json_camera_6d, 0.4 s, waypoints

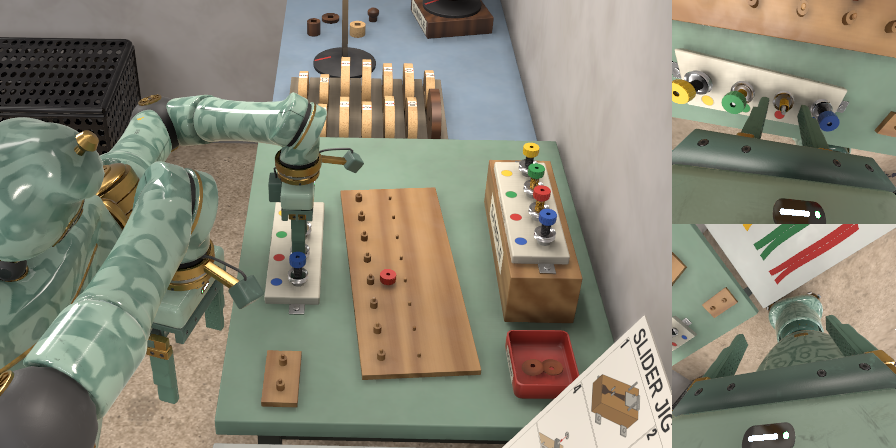R -161 146 1095, -1 79 61, -32 57 -75, 110. L -58 20 1541, -1 79 61, -2 61 -79, 42. Base. Camera 1014, 1 -79 -61
{"right": {"position": [-0.161, 0.146, 1.095], "rotation": [0.947, 0.200, -0.251, -0.321, 0.574, -0.753], "gripper": 0.110}, "left": {"position": [-0.058, 0.020, 1.541], "rotation": [1.000, 0.022, -0.011, -0.022, 0.612, -0.791], "gripper": 0.042}, "base": [0.000, 0.000, 0.000]}

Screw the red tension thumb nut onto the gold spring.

{"right": {"position": [-0.161, 0.146, 1.095], "rotation": [0.947, 0.200, -0.251, -0.321, 0.575, -0.753], "gripper": 0.110}, "left": {"position": [-0.030, 0.000, 1.514], "rotation": [1.000, 0.018, -0.015, -0.023, 0.612, -0.790], "gripper": 0.042}, "base": [0.000, 0.000, 0.000]}
